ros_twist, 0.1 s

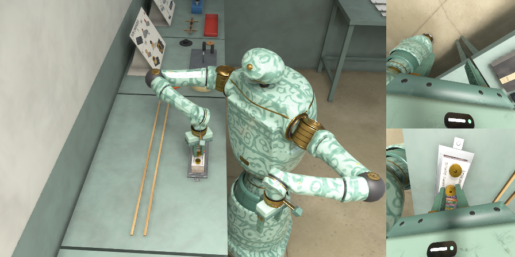R 323 -126 75, 0 0 -100, 96 -27 0, 23. L 400 369 162, 0 0 -100, 100 0 0, 73. Base. Camera 1103 860 1251, -47 -62 -64, -80 60 1

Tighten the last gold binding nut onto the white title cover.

right_twist: {linear: {x: 0.001, y: 0.000, z: 0.009}, angular: {x: -0.03, y: 0.01, z: -2.18}}
right_gripper: {position: 0.000}
left_twist: {linear: {x: 0.000, y: 0.000, z: 0.000}, angular: {x: 0.00, y: 0.00, z: 0.00}}
left_gripper: {position: 0.073}
cmd_vel: {linear: {x: 0.000, y: 0.000}, angular: {z: 0.00}}
